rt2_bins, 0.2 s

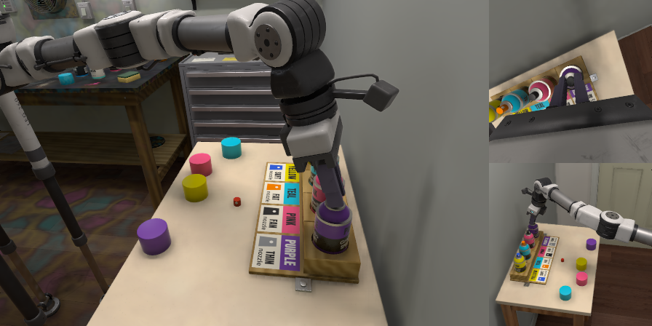R 901 -395 984, 30 -13 -95, -40 -92 0, 15. Camera 766 -722 1248, 3 85 -52, 100 -6 -6

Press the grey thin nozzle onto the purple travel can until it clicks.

0 128 128 129 128 128 128 255
